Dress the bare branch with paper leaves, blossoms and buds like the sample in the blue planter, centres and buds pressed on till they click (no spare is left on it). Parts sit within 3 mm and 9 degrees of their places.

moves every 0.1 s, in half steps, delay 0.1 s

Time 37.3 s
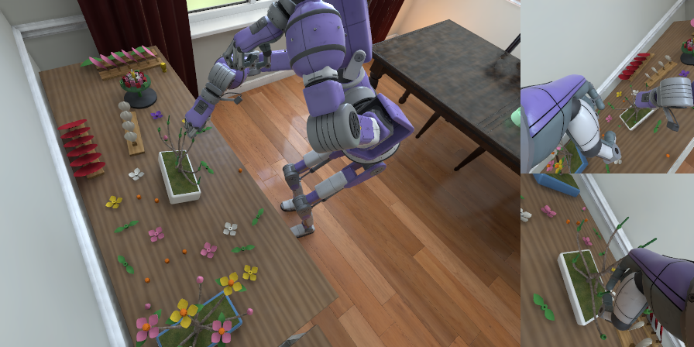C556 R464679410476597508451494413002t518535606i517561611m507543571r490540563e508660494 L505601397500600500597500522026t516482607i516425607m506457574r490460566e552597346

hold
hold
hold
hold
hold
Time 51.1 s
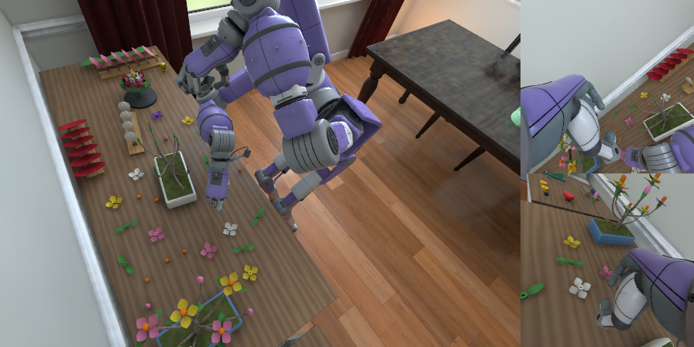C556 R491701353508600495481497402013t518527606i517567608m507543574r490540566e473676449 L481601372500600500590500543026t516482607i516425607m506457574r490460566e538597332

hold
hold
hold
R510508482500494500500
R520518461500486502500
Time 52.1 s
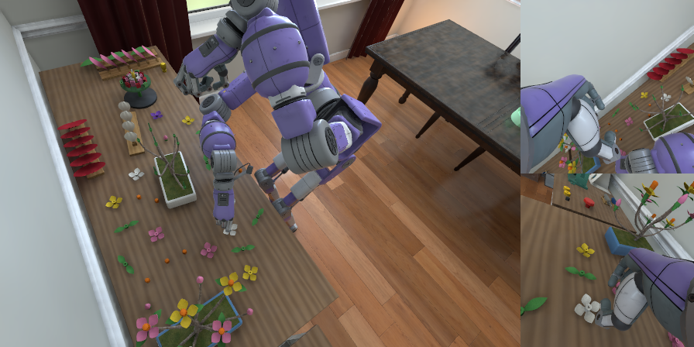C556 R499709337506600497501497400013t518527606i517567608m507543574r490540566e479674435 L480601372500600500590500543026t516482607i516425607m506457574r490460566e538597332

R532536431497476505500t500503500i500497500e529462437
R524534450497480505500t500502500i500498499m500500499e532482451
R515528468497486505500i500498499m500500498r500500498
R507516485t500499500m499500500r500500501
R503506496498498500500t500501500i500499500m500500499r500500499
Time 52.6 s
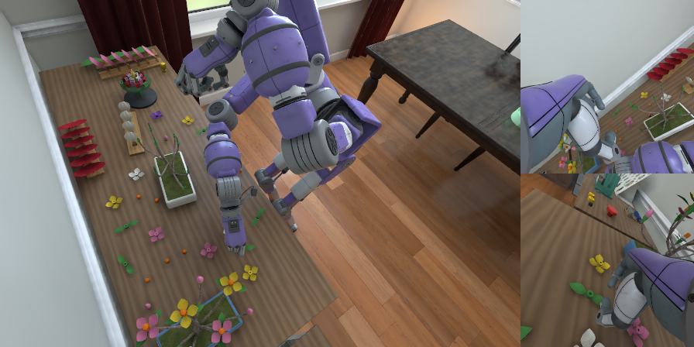C556 R507718322501600496522496402010t518529606i518565607m507543573r490540565e487667420 L481601372500600500590500543026t516482607i516425607m506457574r490460566e538597332

Ri500499500m500500498r500500498
Ri500500501m500500501r500500501
R502502500t500501500i500499500m500500501r500500501
R513516498i500500501m500500502r500500502
R521530498
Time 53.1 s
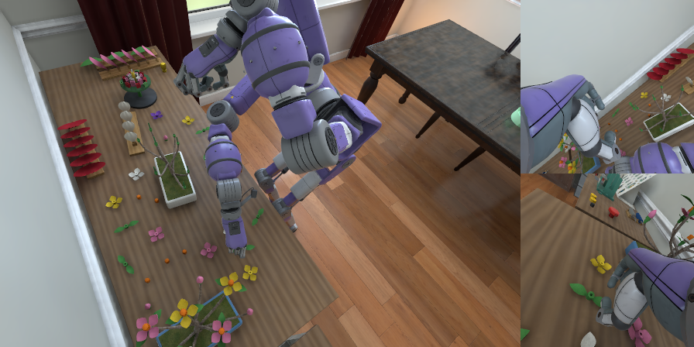C556 R507719322502600495522495403009t518530606i518564607m506543573r490540566e487667420 L481601372500600500590500543026t516482607i516425607m506457574r490460566e538597332

R518536500t500499500
R510534500t500499500
R504528499
R500522500
R500512500
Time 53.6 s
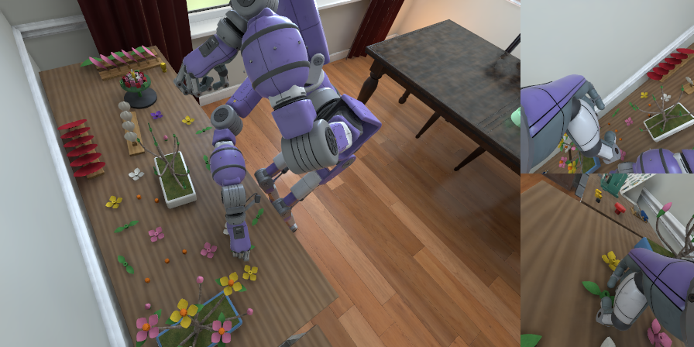C556 R511728321502600495523495403009t517530606i518564608m506543574r490540566e491672419 L480601372500600500590500543026t516482607i516425607m506457574r490460566e538597332

R500504500
hold
Rt500502501i500497500
Rt500505501i501495500
Ri501494499
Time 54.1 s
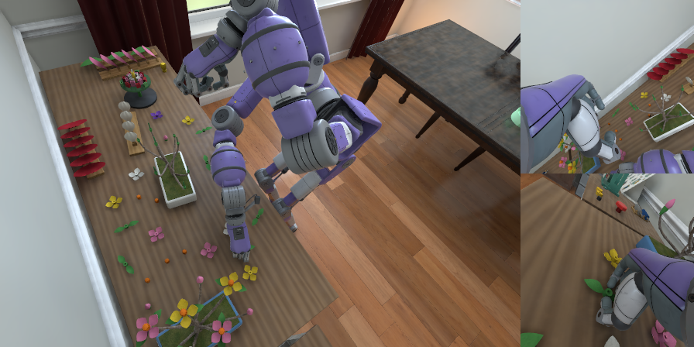C556 R511729321502600495522495403007t518531606i518563608m506543574r490540566e491672419 L481601372500600500590500543026t516482607i516425607m506457574r490460566e538597332

Rt500503500i501494500
Ri500499500
Rt500499499i500499499m500500499r500500499
Rm500500498r500500497
Rt500501499i500497499m500500497
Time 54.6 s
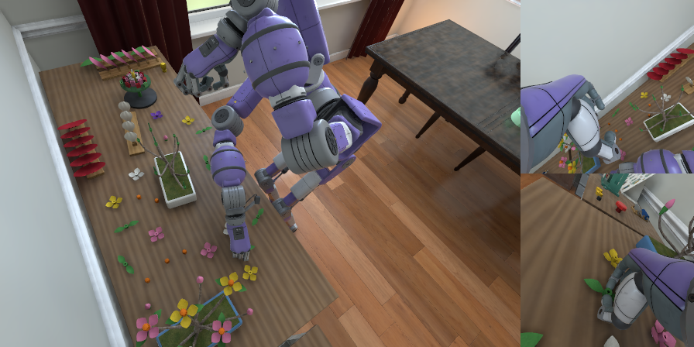C556 R511729321502600495522495403003t517533606i518559608m506543573r490540566e491672419 L481601372500600500590500543026t516482607i516425607m506457574r490460566e538597332

Rm500500497r500500497
Rr500501498
hold
R500498500m500500499
R497480504500502500500
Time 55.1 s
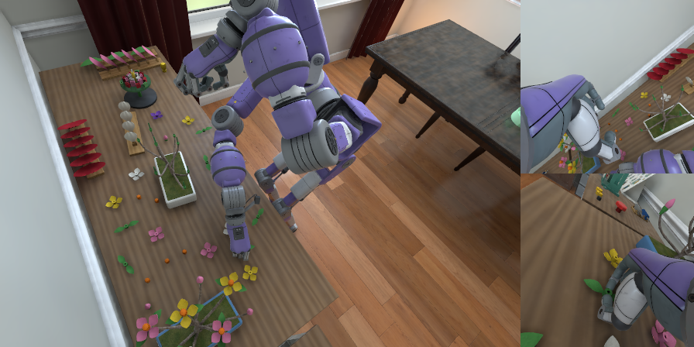C556 R511729321502600495522495403002t517534606i518557608m507543570r490541562e491672419 L481601372500600500590500543026t516482607i516425607m506457574r490460566e538597332

R494460509500504500500
R482446527500506500500e458476526
R468440545500508500500m500500501r500500501
R457438561500508500500e435468556
R452440568500508500500e436466563
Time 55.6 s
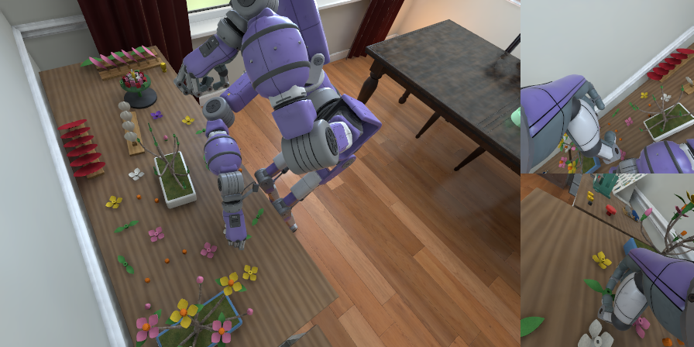C556 R506717328501600495517494402001t518534606i518557608m507543570r490541562e483668425 L481601372500600500590500543026t516482607i516425607m506457574r490460566e538597332

R449442571502508500500e441466570
R449444571502508498500t500499500m500500501
R446446573502506498500
R444450574500506500500
R442450574500506500500t500501500
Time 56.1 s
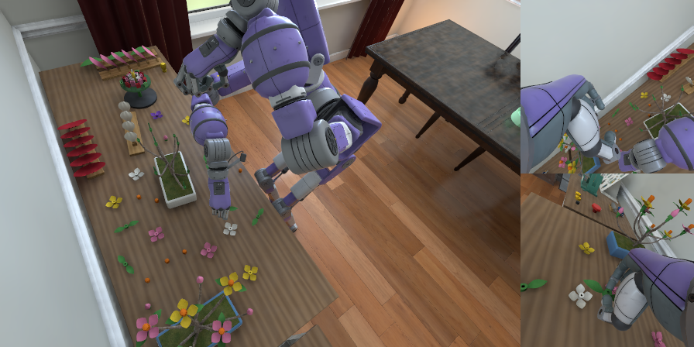C556 R492701348500600494510494401002t517533606i518557608m507543571r490541563e468660444 L481601372500600500590500543026t516482607i516425607m506457574r490460566e538597332

R442450574502506498500
R444454574502506498500e477466575
R442456574500506500500
R443456572500506500500
R440458574502508498500
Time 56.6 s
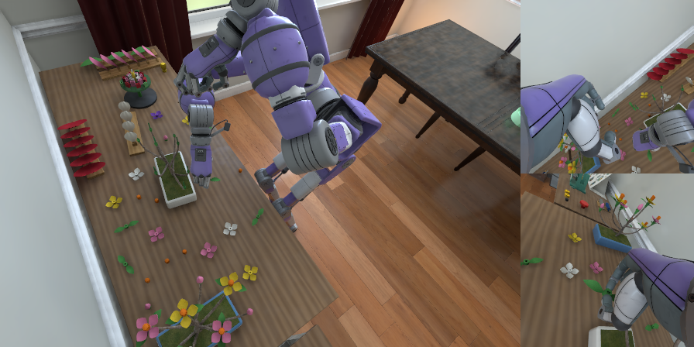C556 R476688368500600494504494400002t517534606i518557608m507543571r490541563e461653466 L481601372500600500590500543026t516482607i516425607m506457574r490460566e538597332

R438458575502508498500
R440460574500506500500
R438462575502508500500
R436466575502508500500e509476565
R439474569500508500500e512480562
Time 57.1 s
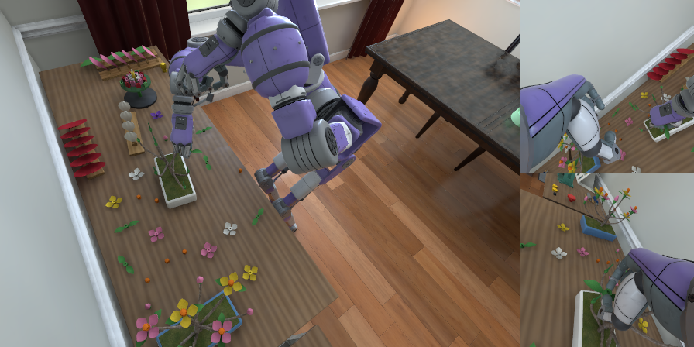C556 R459677388500600495497495400002t517534606i518557608m507543571r490541563e461648486 L481601372500600500590500543026t516482607i516425607m506457574r490460566e538597332

R444484564500508500500
R456498548502508500500
R471510531502508500500
R489510514
R497504504
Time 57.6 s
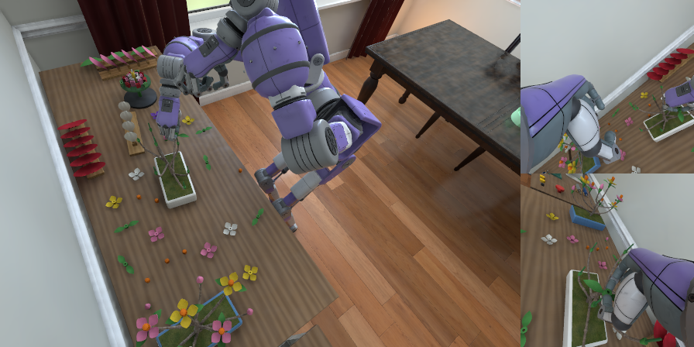C556 R447676402499600495490495401002t517534606i518557608m507543571r490541563e464645498 L480601372500600500590500543026t516482607i516425607m506457574r490460566e538597332

hold
hold
R500506500500502500500
R498510500500504498500
R498514500
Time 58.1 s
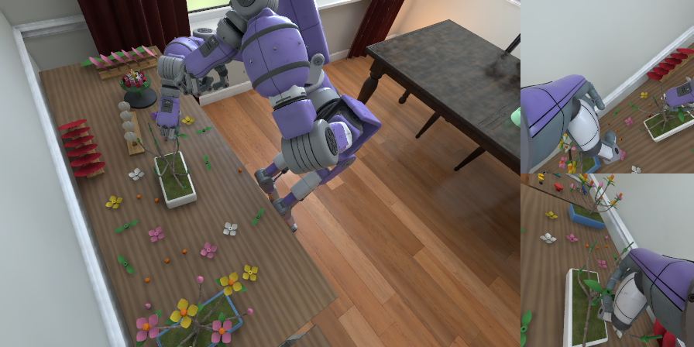C556 R447677402500600495489495401002t517534606i518557608m507543571r490541563e464646499 L481601372500600500590500543026t516482607i516425607m506457574r490460566e538597332

R500514498
R500510500
hold
R500500500
hold
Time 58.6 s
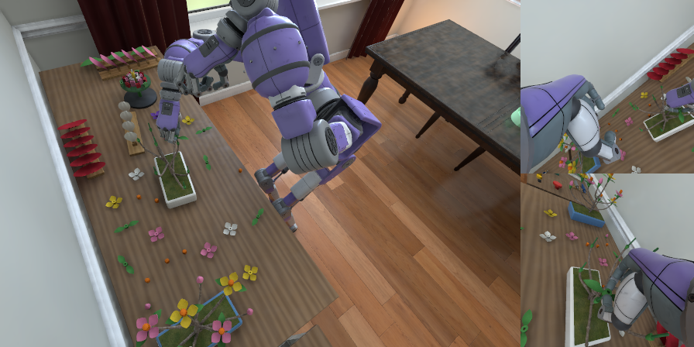C556 R447679402500600495488495401002t517534606i518557608m507543571r490541563e464647499 L481601372500600500590500543026t516482607i516425607m506457574r490460566e538597332

hold
R500502500t500501499i500498499m500500499
R500506500500498500500t500502499
R500512500r500500499
R500516500
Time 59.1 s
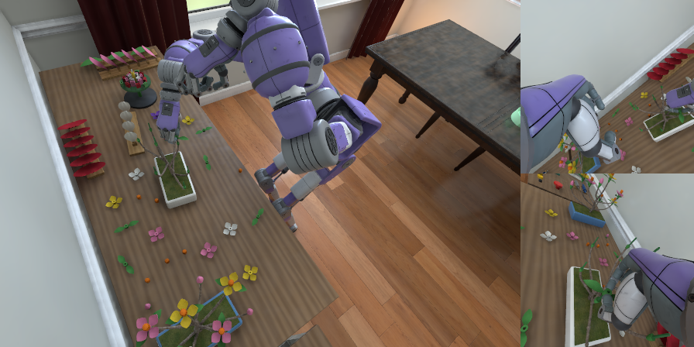C556 R447680402500600495489495401001t517534606i518557608m507543570r490541563e464647499 L481601372500600500590500543026t516482607i516425607m506457574r490460566e538597332

R500518500m500501499
R500518500
R500518500
R500516500
hold
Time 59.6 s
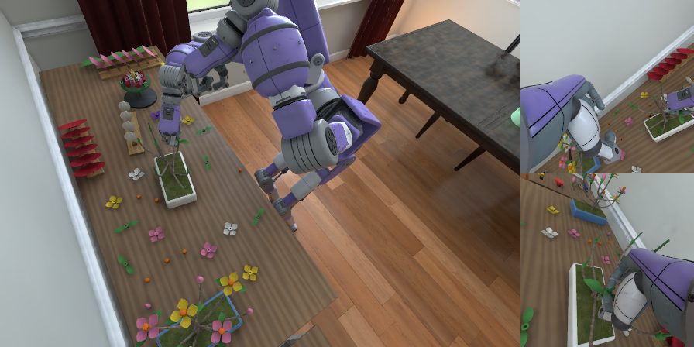C556 R447685402500600495489495401001t517534606i518557608m507544569r490541562e465649499 L481601372500600500590500543026t516482607i516425607m506457574r490460566e538597332

hold
hold
Rt500501500i500498499
Rt500500499i500499500
Rt500499500i500501500
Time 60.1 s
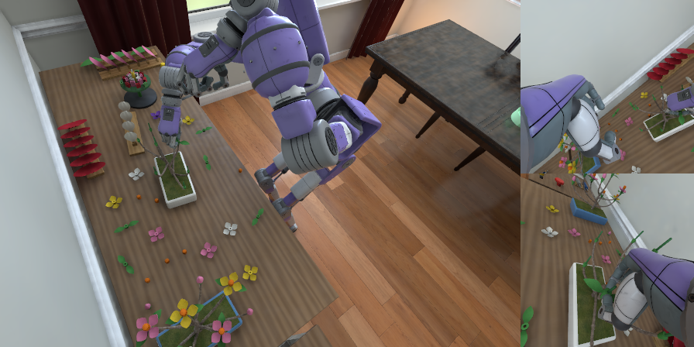C556 R447685402500600495489495401002t517534606i518557608m507544569r490541562e465650499 L480601372500600500590500543026t516482607i516425607m506457574r490460566e538597332

Rt500498500i500502500
Rt500497500i500502499
Rt500497501i500503500
Rt500497500i499505500m500500501r500500501
Rt500499500m500500503r500499502
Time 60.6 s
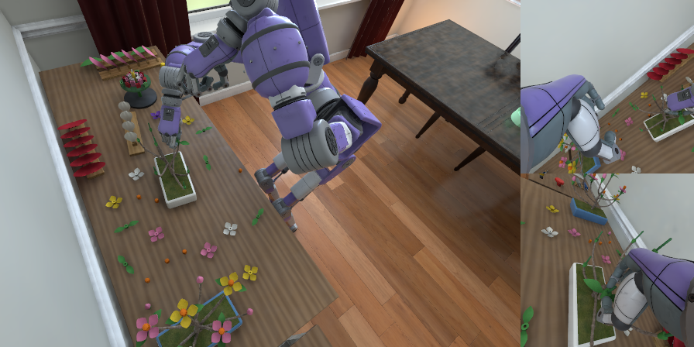C556 R447685402500600495489495401007t517530607i518561608m507544569r490541562e465650499 L481601372500600500590500543026t516482607i516425607m506457574r490460566e538597332

Rm500499504r500499503
hold
Rr500500502
Rm499500501
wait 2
R500480500 L506524489500506500500e521508478
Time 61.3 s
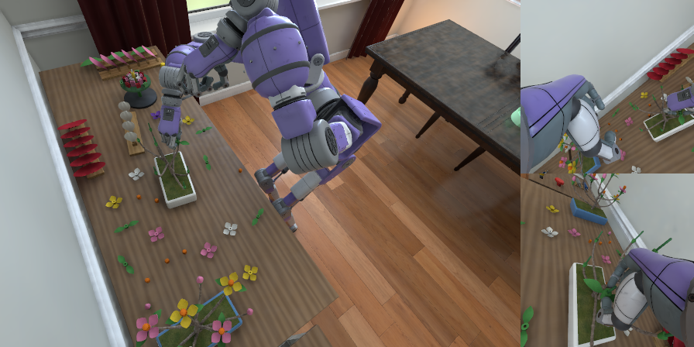C556 R447685402500600495489495401009t517530606i517565608m506543574r490540566e465650499 L481601372500600500590500543026t516482607i516425607m506457574r490460566e538597332

R498458500 L513550478500514500500e537524457
R490452500500508500500 L521574468500520500500e540550443
R476456505500516500500 L526590462500524500500e546570436
R451456512500524500500 L526596462500526500500
R429456516500530500500 L528594465500524500500
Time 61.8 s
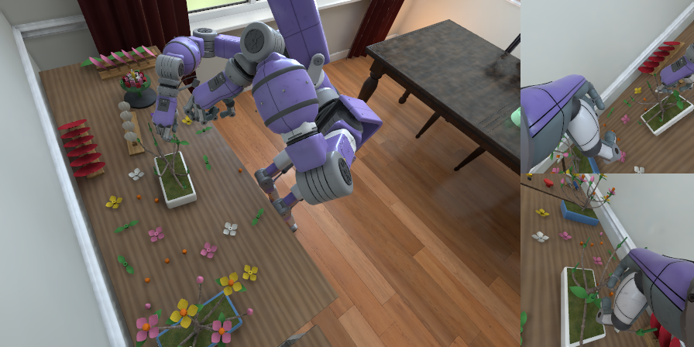C556 R443675402500600495481495402009t517530606i517565608m506543574r490540566e464646499 L485619365500600499596501528026t516482607i516425607m506457574r490460566e546607321

R417460518500534500500 L530594465500524500500
R411462519500534500500e493476484 L529596467502524500500t500497499i500503500
R406464520500534500500e492474480 L531598468502524500500t501492500i501508501
R407468518502532502500e491474474 L533596470500524502500i500503500
R409468518502532502500 L534596474500524502500t501496499i501504498m500500499r500500499
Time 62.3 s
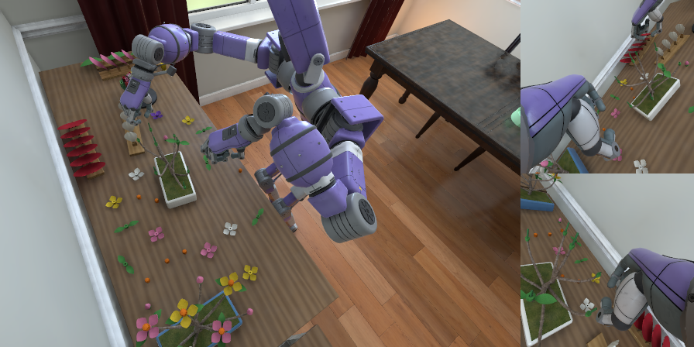C556 R420664407499600496451496413009t517530606i517565608m506543574r490540566e463640495 L493645356498600500600502505019t517477607i517430608m506457574r490460566e565627309

R406468520500534502500 L536600475500524500500t500504500i501503500m500500501r500500501
R406472520500534502500 L537600477500524500500t501500500i500504501m500500501r500500501
R411474517500532502500 L539598479502524500500t500498500i500504501
R430478512500524502500 L540596484502524500500
R451484510502518502500 L541596488500522502500t500496500
